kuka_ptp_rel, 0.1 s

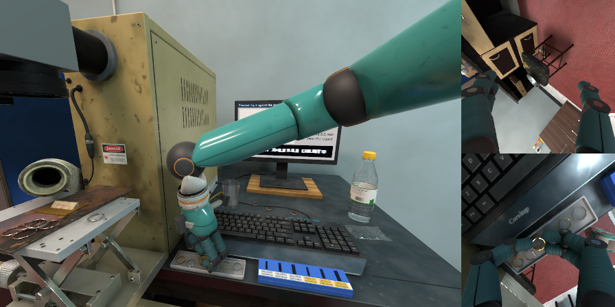R joints 77 49 -83 88 73 -76 -128, 490 -210 759, 1 -15 -99, -99 -14 1, 14, tips 0 -16 129, 12 13 130, -12 16 130. L joints -48 15 -4 98 -25 20 -2, 94 322 613, 82 -8 -57, -41 60 -68, 126, tips 0 75 145, 12 -74 147, -12 -74 147. Torso joints 468. Base. Head -36 12. Camera 183 -55 1072, 79 -58 -21, -59 -81 0

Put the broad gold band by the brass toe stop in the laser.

R: PTP_REL {A1 0.11, A2 0.10, A3 0.07, A4 0.17, A5 0.10, A6 -0.15, A7 0.03}
R: GRIP(0.0)
